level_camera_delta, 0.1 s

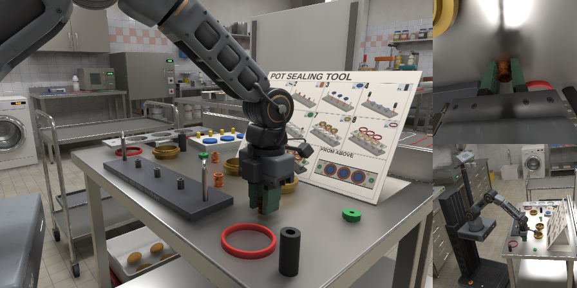R 90 253 530, 0 100 -1, 63 0 -78, 23. Base. Camera 273, 0 24 97, 100 1 0

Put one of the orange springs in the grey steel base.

R500495500500500500490
